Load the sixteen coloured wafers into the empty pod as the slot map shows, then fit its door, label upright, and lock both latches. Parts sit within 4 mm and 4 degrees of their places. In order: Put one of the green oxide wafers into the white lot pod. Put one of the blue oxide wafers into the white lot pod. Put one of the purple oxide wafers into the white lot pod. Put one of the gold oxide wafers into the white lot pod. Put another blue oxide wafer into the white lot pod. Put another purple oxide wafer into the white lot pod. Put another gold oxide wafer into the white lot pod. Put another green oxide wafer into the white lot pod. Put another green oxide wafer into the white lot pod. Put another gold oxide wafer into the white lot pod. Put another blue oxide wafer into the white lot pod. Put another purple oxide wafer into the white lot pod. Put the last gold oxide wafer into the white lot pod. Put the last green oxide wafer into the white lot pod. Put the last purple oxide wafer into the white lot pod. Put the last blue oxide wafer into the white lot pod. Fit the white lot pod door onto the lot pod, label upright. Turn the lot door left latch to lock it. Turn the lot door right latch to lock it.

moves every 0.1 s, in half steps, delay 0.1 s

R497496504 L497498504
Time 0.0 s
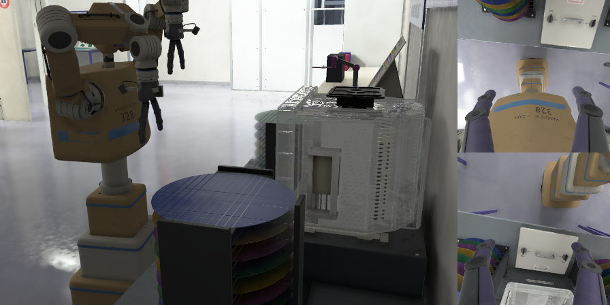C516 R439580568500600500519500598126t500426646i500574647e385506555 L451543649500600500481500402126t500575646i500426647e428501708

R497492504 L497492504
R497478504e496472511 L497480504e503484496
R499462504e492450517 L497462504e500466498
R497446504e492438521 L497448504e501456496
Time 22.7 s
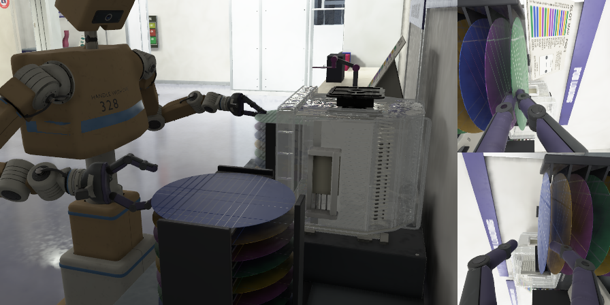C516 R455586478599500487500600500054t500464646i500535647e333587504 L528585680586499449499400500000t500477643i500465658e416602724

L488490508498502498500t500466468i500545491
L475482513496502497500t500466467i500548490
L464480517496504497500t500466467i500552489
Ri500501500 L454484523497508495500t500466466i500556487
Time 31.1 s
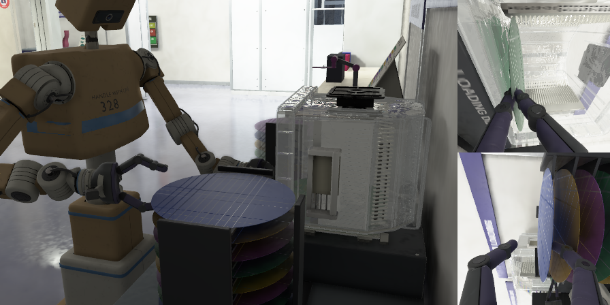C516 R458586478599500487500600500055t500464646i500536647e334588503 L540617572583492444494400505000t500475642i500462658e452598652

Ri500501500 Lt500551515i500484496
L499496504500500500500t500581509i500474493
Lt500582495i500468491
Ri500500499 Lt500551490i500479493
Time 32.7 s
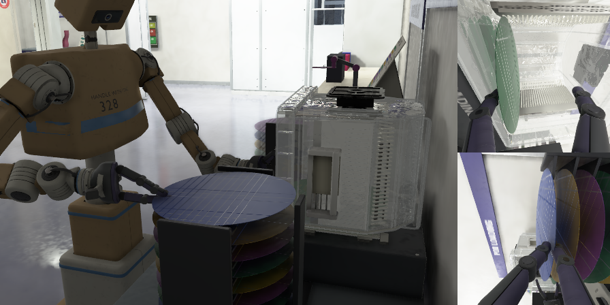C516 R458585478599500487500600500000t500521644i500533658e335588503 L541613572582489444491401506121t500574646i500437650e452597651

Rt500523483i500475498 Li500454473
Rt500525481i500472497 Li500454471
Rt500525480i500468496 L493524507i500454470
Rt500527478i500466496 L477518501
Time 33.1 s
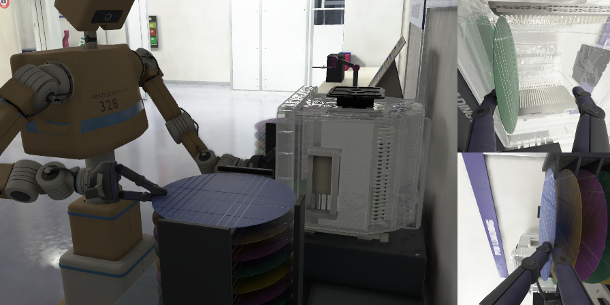C516 R458585478599499487501600500000t500523643i500535658e335588503 L540613572582488444490401507124t500574646i500433651e452597651

Rt500529476i500463495 L458510497
Rt500530473i500460494 L436502493506502509500i500458471
Rt500532471i500458493 L429494489i500462473
Ri500455492 L441474490503504505500i500489491
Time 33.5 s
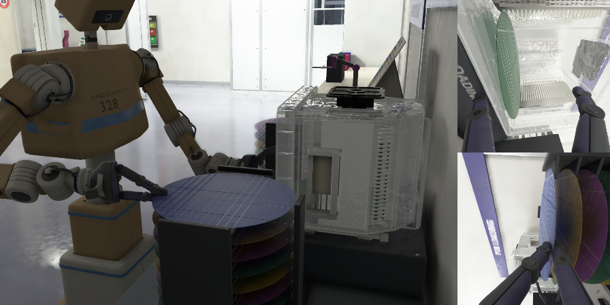C516 R458585478599499487501600500000t500522643i500534658e335588503 L530612570582492444494400504126t500574646i500398630e448603657

R497502504t500533469i500453490 L461466490i500518512
R491494504500500500500t500534468i500450489 L485470495500504502500i500523515e514496513
R482484507499498496500t500534467i500448487 L507474495500504502500i500517510e525486505
R468478508499496494500t500534466i500445485 L530482492i500507503
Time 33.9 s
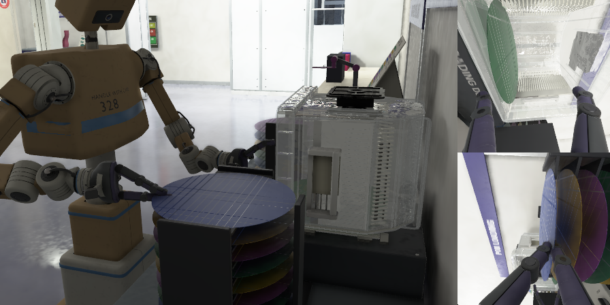C516 R457584478599497488503600500000t500523643i500535658e333588504 L526607568581494442495400503126t500575646i500422646e450603661

R459478512499496494500t500534466i500443485 L546490487i500501499
R447486511499494496500t500534466i500441484 L555496483i500499498
R436492511498490498500t500534465i500440483 L559496483i500496497
R425494509500484498500t500534464 L548496485i500495496
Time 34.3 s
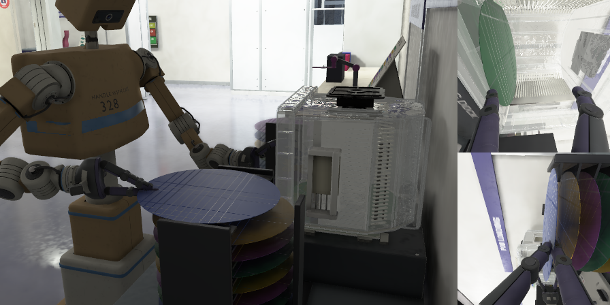C516 R447582480600495492505600499000t500524642i500536658e325584508 L537606564581494441495400504126t500574646i500428649e455597653

R413494507500478498500i500439482 L535496491
R407496507500470498500t500535463e459468522 L517498497i500497497
R404496509498462498500t500535462e476484518 Lt500496500i500505498
R416496513498460498500e493492503 L489496514502502500500t500487500i500513500
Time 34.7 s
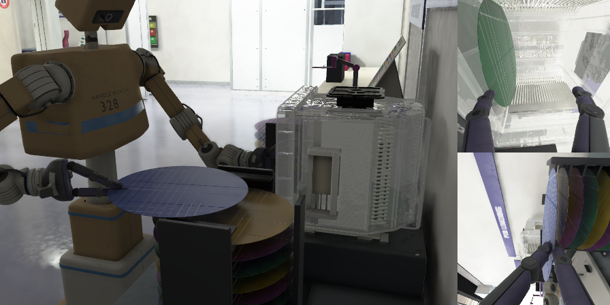C516 R429582482599496511504600501000t500524642i500536658e315577513 L542606563581494441495400504126t500573646i500426646e456593649

R426496522500458498500t500535461e500486488 L472492525502504500500i500513500
R443494539500458498500e507486477 L450492543502510502500t500490500i500513500
R454494556500458498500e510486473 L433488558502514502500t500494500i500512500
R472494574500458498500e512486474 L420486569502516502500t500495500i500513500
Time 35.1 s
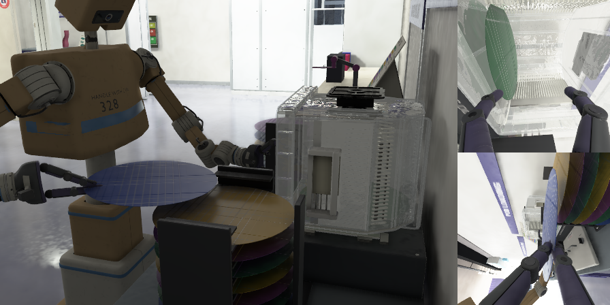C516 R415582491591495541504600502000t500524642i500536658e315574511 L531605571576497436498400502096t500558646i500445646e457600665

R489496592500458498500e515496477 L413486574502516502500t500495500i500513500
R512496602500464498500e520514484 L416486581502516502500t500494500i500513500
R531498606500470498500t500536460 L425484587502516500500t500493500i500512500
R549510608498476498500 L433482596500516500500t500492500i500505500
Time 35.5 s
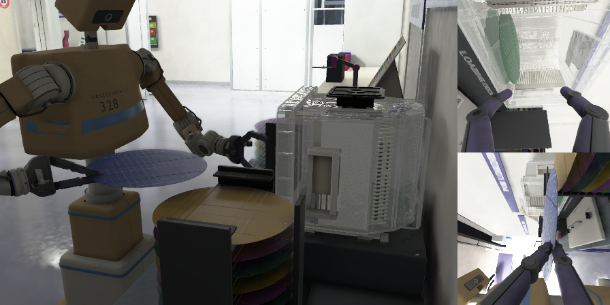C516 R419582512579495561504600504000t500525642i500536658e318576509 L515602588569500428500400500073t500550646i500460646e454603690

R557524600498482498500 L443484600500514500500t500491500i500505500
R565536591500488498500 L452484606498510500500t500491500i500504500
R569546582500492500500e547534481 L459482608498508500500t500492500
R574556575e554540485 L465482611498508498500t500499500i500503500
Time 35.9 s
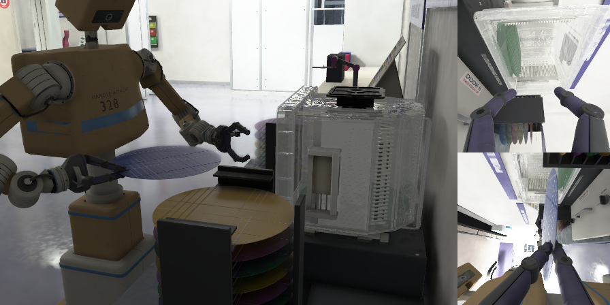C516 R430589528574494567504600504000t500525642i500536658e326583506 L506600606565501424501400500060t500541646i500464646e450597715

R576560569e563550493 L470482614t500492499i500516498
R578562565e568560506 L476484616t500498500i500503500
R580562559500504500500 L482486615498498500500t500489499i500511498
R582560556500508500500 L491488614498494500500t500499500i500493501
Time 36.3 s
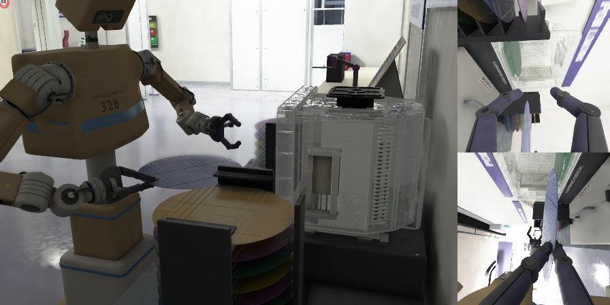C516 R448604542574493567505600505000t500525642i500536658e339594507 L501597632564501423501400500043t500533646i500474645e444582736

R585558554498514502500 L499488616498490500500i500493501
R591550555498520502500 L505488615498486498500
R595540554498526502500 L509490614498484498500
R593526552500532500500 L513492615500482498500t500501500
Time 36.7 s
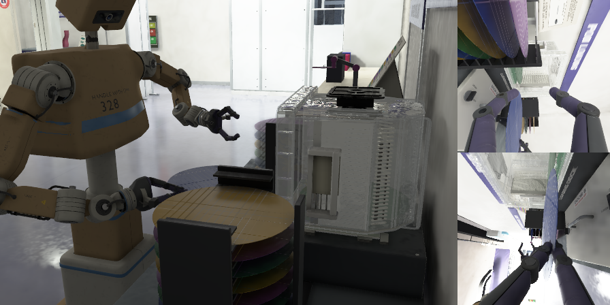C516 R465613551581494558505600503000t500525642i500536658e352606517 L502595653570500428501400500052t500535646i500466647e440565747

R586512548500538500500 L515492613500482498500
R573502544500542500500 L521492606498480498500
R563496540500542502500 L531494596498480498500
R560496537500542500500e529516567 L542496582498478498500
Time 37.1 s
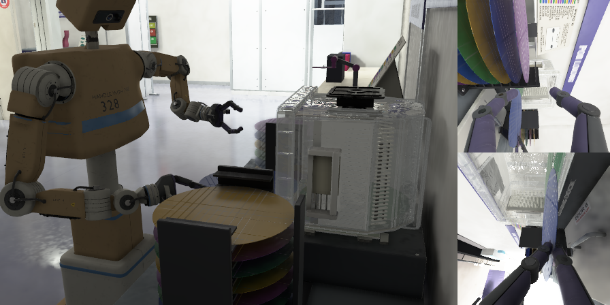C516 R481615560594494535505600502000t500525642i500536658e359614536 L507594674578500437500400500053t500535646i500465647e440552750

R559496533500540500500e547506510 L548496565500480500500
R557498528500540500500e570500486 L545496550500482500500
R557500522500540500500e590500500 L535496536500486498500
R562498517500536500500e599498526 L520496521500490498500
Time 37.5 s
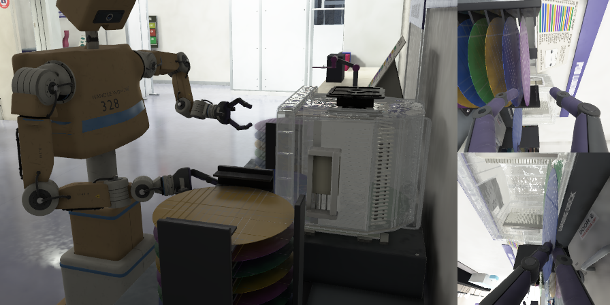C516 R495615565600495505505600501000t500525642i500536658e372615537 L517594686585500447500400500053t500535646i500465647e440551750

R571496511500530500500e601494547
R576494499500520500500e593486534 L498496502
R572494488500512500500e588478508
R561494480e575476491
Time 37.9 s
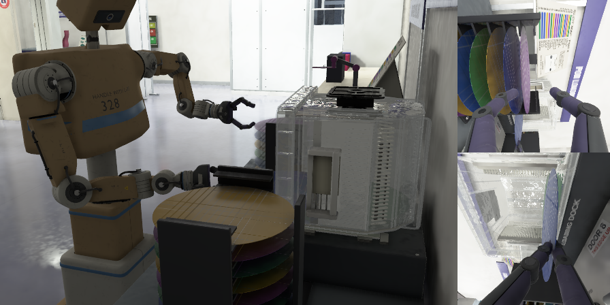C516 R509615565600495493505600500000t500525642i500536658e391612542 L517594687586500449500400500053t500535646i500465647e440551750

R547496481e555478489
R527496489e534486493
hold
hold
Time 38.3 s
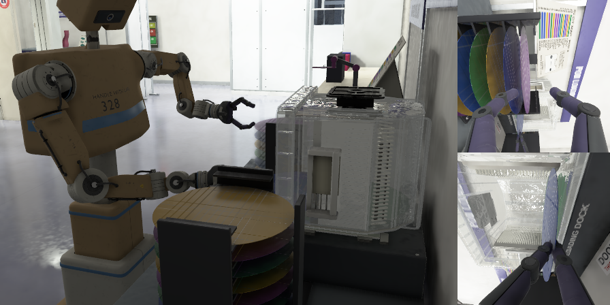C516 R516615562600495493505600500000t500525642i500536658e398609541 L517594687586500449500400500053t500535646i500465647e440551750

R496496497
hold
hold
R496496497498500498500 L496496497
R495496495 L497496493
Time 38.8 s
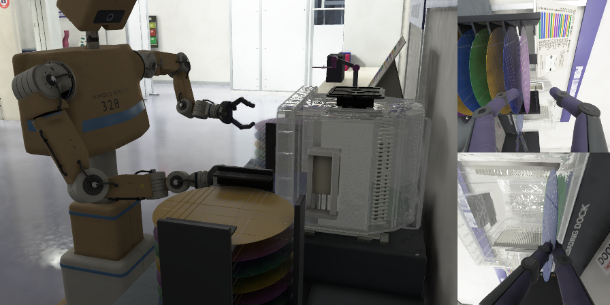C516 R516615562600495493505600500000t500525642i500536658e398609540 L517594687586500449500400500053t500535646i500465647e440551750

hold
hold
R498496498500500498500
L496498499
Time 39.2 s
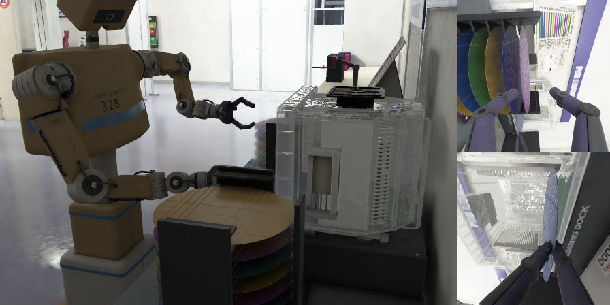C516 R515615562600495493505600499000t500525642i500536658e398609540 L517594686586500449500400500053t500535646i500465647e440551750

L498498498
R500494498 L508498491
R505492497 L522496484
R513492495e522490494 L533496478
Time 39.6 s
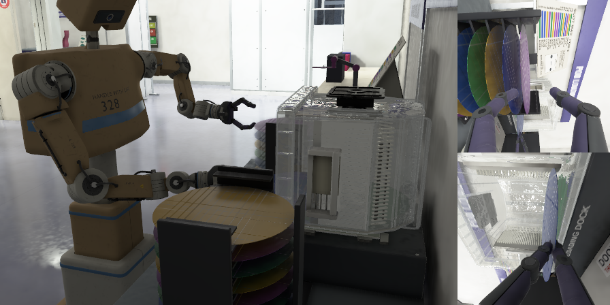C516 R516614561600495493505600499000t500525642i500536658e398609540 L520594684586500448500400500053t500535646i500465647e440553749

R520494492e528486493 L538496475500500500500
R529496488e531484500 L536496475
R536498485 L529496479
R547500481500500498500 L515494487
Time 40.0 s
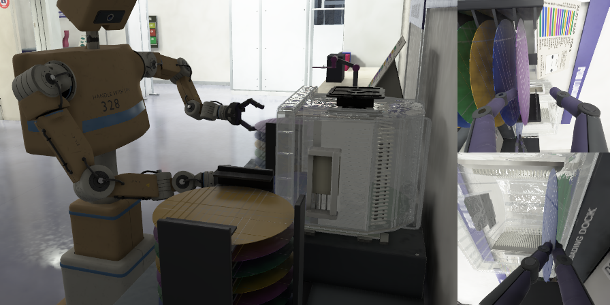C516 R522614560600494493506600499000t500525642i500536658e404606540 L527594680586499448500400500053t500535646i500465647e441558748

R553500478 L503496495
R549500480500500498500
R538500483500500498500
R520498490 Li500499500
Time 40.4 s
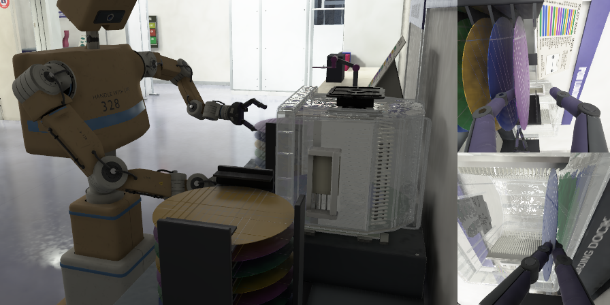C516 R533615556599493493507600499000t500525642i500536658e413601544 L528594680586500448500400500053t500535646i500466647e442558748

hold
Li500498500
hold
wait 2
Rt500506496i500485500
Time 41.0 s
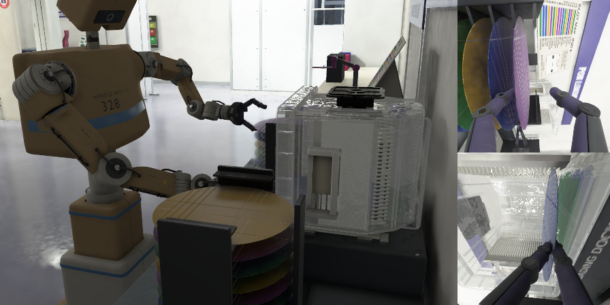C516 R534615555600493493507600500000t500525642i500536658e414600544 L528594680586500448500400500053t500535646i500466647e442558748

Rt500481509i500499500
Rt500448515i500517497
Rt500419507i500536490
Rt500424495 Li500498499
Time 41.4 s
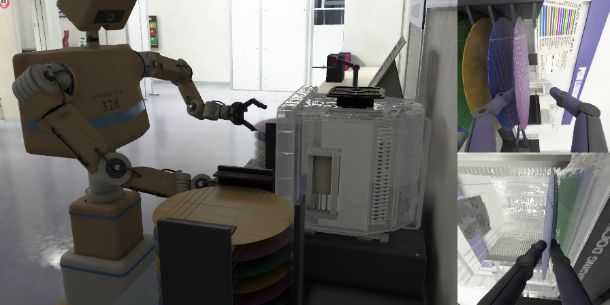C516 R534615555599493493507600500055t500475657i500547657e414600544 L528594680586500448500400500053t500535646i500466647e442558748

Rt500454490i500524492
Ri500514494
Rt500492497i500515493 Li500497500
Rt500495498i500517491
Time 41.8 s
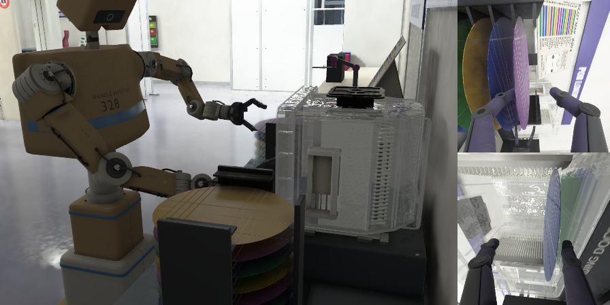C516 R534614555599492493508600500115t500429647i500560654e414600544 L528594680586500448500400500054t500535646i500465646e442558748

Ri500519490 Lt500496501i500500502
Ri500519488 Lt500482504i500504505
Ri500523486 Lt500459502i500516508
Ri500525486 Lt500443492i500522507
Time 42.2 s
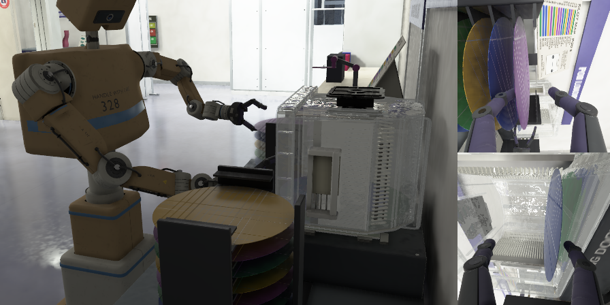C516 R534614555599492493508600500119t500425646i500561648e414600544 L528594680586500448500400500032t500517650i500468651e442559748

Ri500524488 Lt500442480i500523504
Ri500525490 Lt500463482
Ri500525491 Lt500477485i500523497
Ri500526491 Li500527497
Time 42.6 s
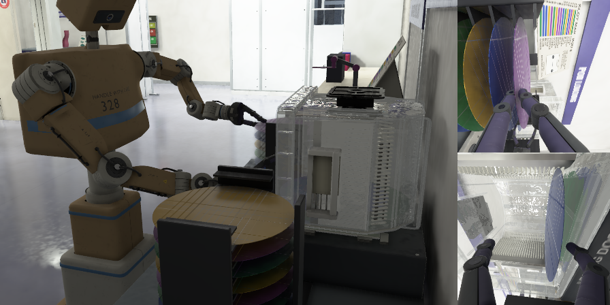C516 R534613556599491493509600500122t500425646i500564645e414600544 L528594680586500448500400500000t500478644i500467658e442559748

Ri500526491 Lt500479485i500530497
Ri500527491 Lt500477482i500532496
Ri500528490 Lt500474480i500535495
Ri500528489 Lt500472478i500538494
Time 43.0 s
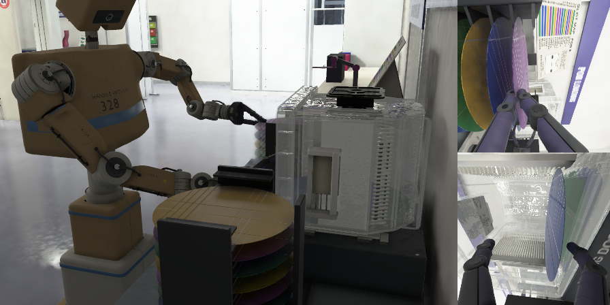C516 R534613556599491493509600500124t500425646i500565647e414600544 L528594680586499448499400500000t500479644i500467658e442559748

Ri500530487 Lt500471475i500540493
Ri500533485 Lt500470473i500542492
Ri500534483 Lt500468470i500545490
R488512508 Lt500466467i500547489
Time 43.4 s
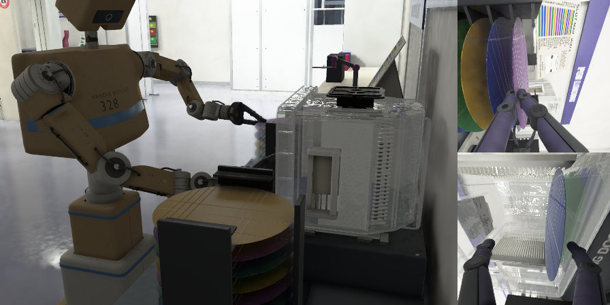C516 R534612556599492493508600500125t500425646i500567649e414600544 L528594680586499448499400501000t500479644i500467658e442559747

R477506522i500534481 Lt500464466i500550487
R463500539499498504500i500535480 Li500553486
R454494546501498504500 Lt500464465i500555484
R459478543i500501499 Li500557483
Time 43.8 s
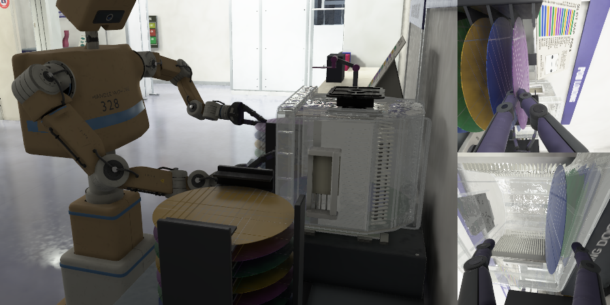C516 R529613561600493493507600499126t500425646i500594636e409604543 L528594680586499448499400501000t500478644i500468658e442559748

R469472530502498500500i500481511 Lt500463464i500560481
R485468515500496500500i500477513 L489492502498500498500i500562479
R495464505500496500500i500484508e509490475 L483482505497502495500t500463462i500563478
R507470497e519484477 L471476510497502495500
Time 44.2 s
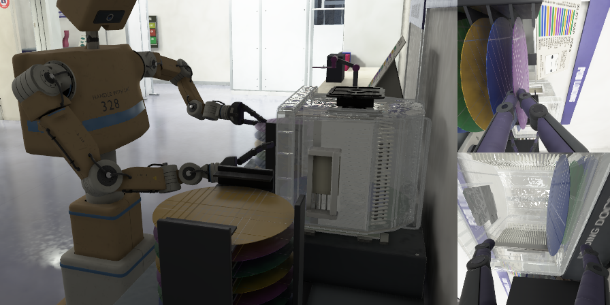C516 R525607567600495495505600500126t500425646i500578645e408604541 L527593680585498448498400501000t500478644i500467658e441558748

R516478491500498500500i500496502e521484488 L462476515497504493500t500463461i500565477
R531488488 L453484521497506495500
R544494483 L447492528498510498500t500462460
R551496480 L439496537498514498500
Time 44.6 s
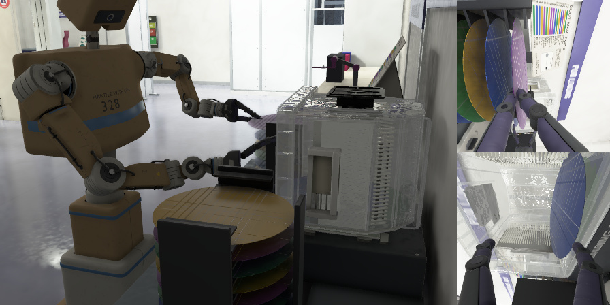C516 R531604565600494496506600500126t500425646i500575646e413601540 L518590685583496445497400503000t500478643i500467658e440550750

R553496478 L430496545498520498500
R542496482 L425496548498528498500
R529496488 L422496549499534496500t500463459
R514498491 L433496539499532496500t500463460
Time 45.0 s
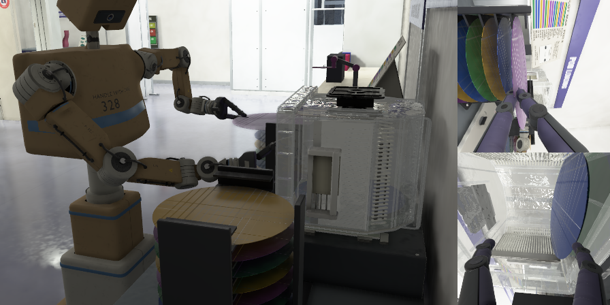C516 R541604561600494496506600500126t500425646i500574646e420595544 L504590694572496431497400503000t500477643i500467658e441542750

L450498522498526498500t500462459
L461498512498522498500
R495498497t500504500i500495500 L462496508498522498500
R480496498500498500500t500512500i500488500 L453496499498528498500
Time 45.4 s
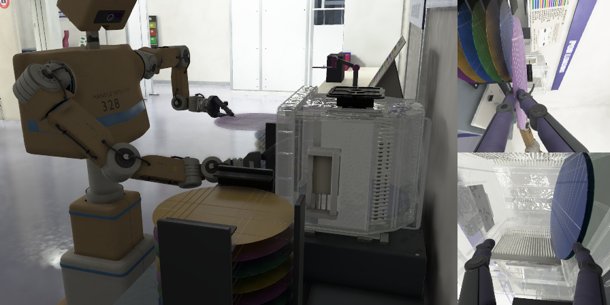C516 R541604561600495496505600500126t500426646i500574646e420595544 L495590698561495421497400504000t500477643i500467658e438542751

R462494498500494500500t500512500i500488500 L440498486498534500500
R435492497500490502500t500510500i500489500 L434498462498538500500e487506505
R413488496499486504500t500507500i500489500 L434496442500540498500
R397488495499484504500t500505500i500488500 L445496419500536498500
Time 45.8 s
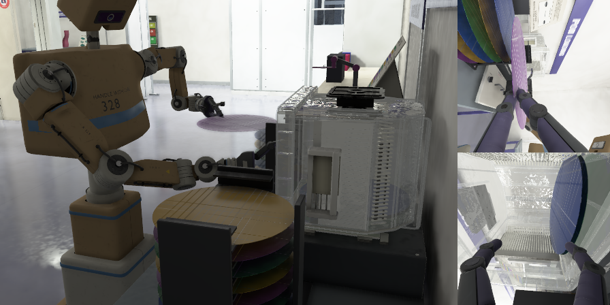C516 R532604561600496501504600500103t500440646i500559647e411601532 L484591693541495409499400505000t500477643i500467658e435542752

R389486493500484502500t500505500i500489500 L455496403500532500500
R387486485500484502500t500506500i500489500 L467500391498526500500
R386486477500484502500t500507500i500488500 L479506385500520498500
R387486464500484500500t500508500i500488500 L491516384500514498500
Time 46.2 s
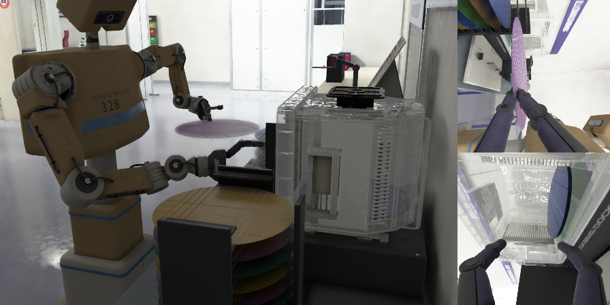C516 R510601559599500512501600500082t500447646i500546647e394603514 L475591674522494403499400506000t500477643i500467658e437542751

R390486457500486500500t500508500i500495500 L501522384502510500500
R396484448500490500500t500508500i500495500 L509528386502506500500
R400484439500492498500t500508500 L517532387e548576467
R405486434500492498500t500508500 L522532392502498498500e549576459
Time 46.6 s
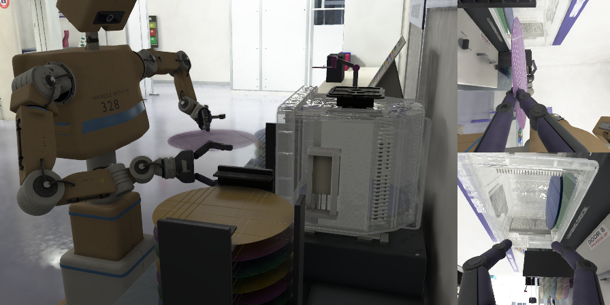C516 R489599550598501519499600499063t500457646i500537647e375595498 L476596651516494401499400506000t500477643i500466658e444556747

R406486430t500504499i500491498 L528534392502494498500e554578448
R411486425t500503500i500499500 L532534392502490500500
R415486419500502498500t500502500 L536530393500484500500
R420488414500508498500 L540522394500478500500
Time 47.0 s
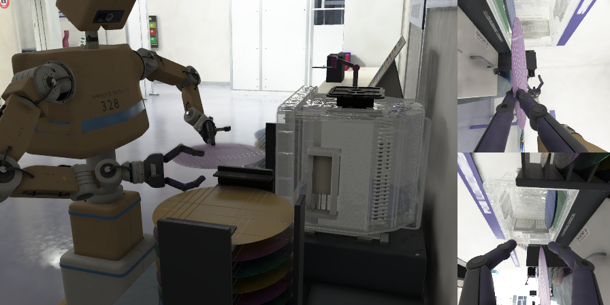C516 R470597536598501522499600500052t500463646i500532646e358578486 L483603629519494402499400506000t500477643i500466658e454571736

R427490409500512498500i500502500 L542518396502470500500
R433492407501514496500 L540508406502464500500
R436492403500516498500 L534502415500460502500
R438492404500518498500 L529498428500458500500
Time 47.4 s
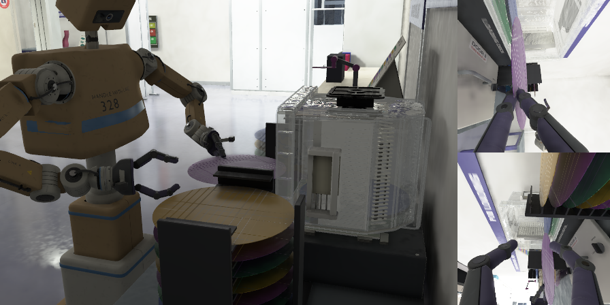C516 R456595517599500514500600500054t500464646i500535647e349561481 L491607609538494408497400505000t500477643i500466658e458587720

R444492405500518498500 L523498437500458500500
R454494407498518498500 L522498443500458502500
R466494407498520498500 L524500444500458502500
R484496411500520498500 L527498446500460502500
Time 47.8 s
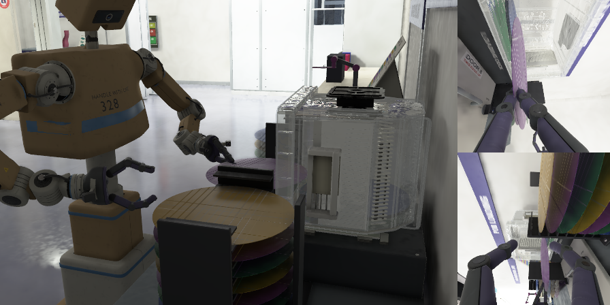C516 R445594495600500501500600500054t500464646i500535647e347550480 L498607594564494423496400504000t500477643i500467658e454600701

R497496418500520498500 L531498449500462502500
R504494433498518498500 L541498451500466502500
R504496450498516500500 L553500452500468502500
R502496472500510500500 L563500460500478500500
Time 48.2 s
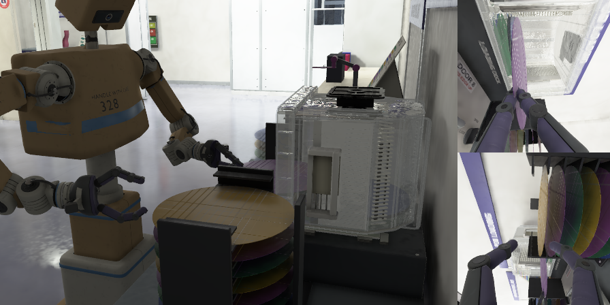C516 R445594481600500491500600500054t500464646i500535647e348549479 L505607584578494438495400503000t500477643i500466658e450607679

L567500473500488500500
L561500484
R499496504 L547500491
L527500495
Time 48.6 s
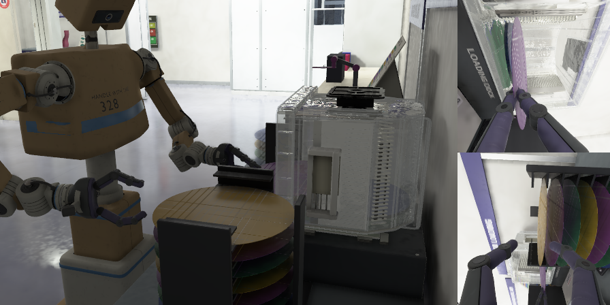C516 R445594478599500488500600500054t500464646i500535647e348549479 L518607578582494444494400503000t500477643i500466658e452604671

hold
hold
hold
hold
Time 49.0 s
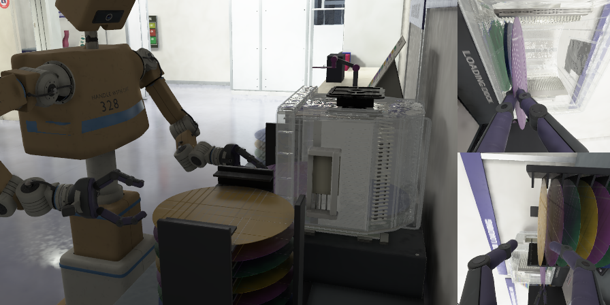C516 R445594478599500488500600500054t500464646i500535647e348549479 L520607577583495444495400503000t500477643i500466658e453604670

hold
R499496506 L499498504
R498496508 L500498508
R498498508
hold
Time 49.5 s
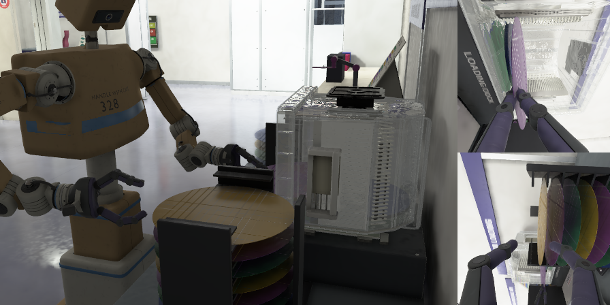C516 R445594479599500488500600500054t500464646i500535647e348550479 L520607578583495444496400503000t500477643i500466658e453604671

R499496504
hold
R502496502
R512498500 L499500504
R527498499 L501504504
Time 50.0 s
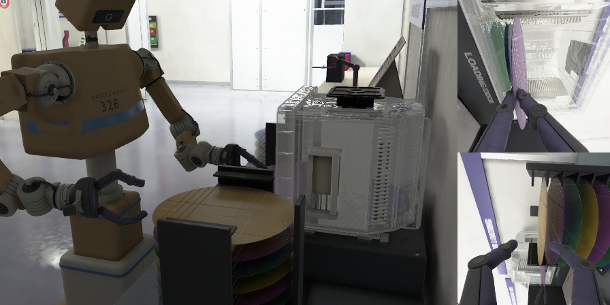C516 R447595479599500488500600500054t500464646i500535647e348550480 L521608578583495444496400503000t500477643i500466658e453604671

R539496498 L504504503
R546496497 L506500499
R543496499 L513496497
R537496499 L521496496
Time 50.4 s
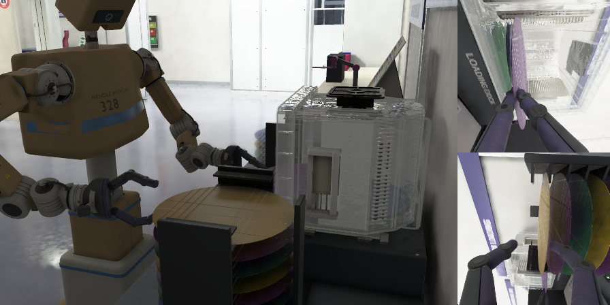C516 R456594478599499488501600500054t500464646i500535646e349555480 L523608577583495444495400503000t500477643i500466658e453603670

R520496500 L530496494
L539496490
R500496502 L550494484
L559494482500500502500
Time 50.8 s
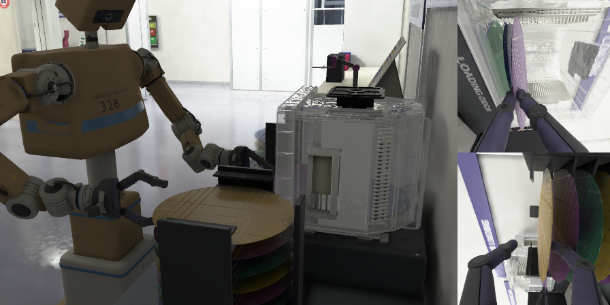C516 R458595478599500488500600500053t500464646i500534646e350557480 L530608575583494444495400503000t500477643i500466658e456601666

L557494483
Ri500502500 L546494487
L524494495
hold
